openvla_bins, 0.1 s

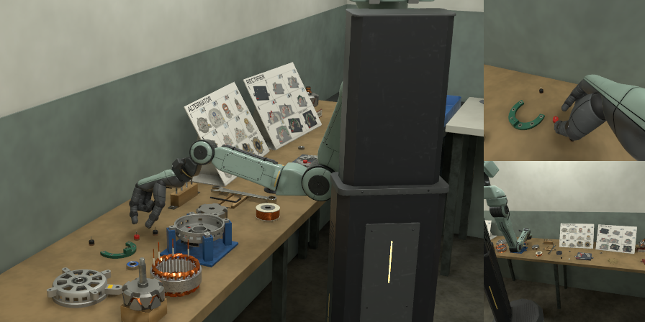R -281 167 2111, -27 96 -10, -86 -19 47, 14, tips 20 33 149, 20 80 150, 8 53 90, -13 49 80. Base. Camera 884, 0 -95 -32

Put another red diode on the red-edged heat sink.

126 131 127 128 128 128 33 128 128 128 128 128 128 128 128 128 128 128 128 128 128 128
